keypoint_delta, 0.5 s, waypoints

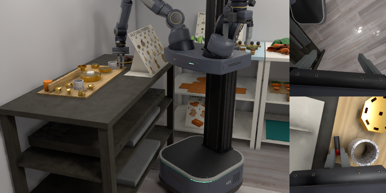R -172 548 2059, 0 98 -22, -100 0 1, 13. L 376 253 1309, 0 100 0, 54 0 -84, 110. Base. Camera 581, -1 35 94, 100 3 0

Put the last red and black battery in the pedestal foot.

R482421537516499516531499492 L501500500 B500500501
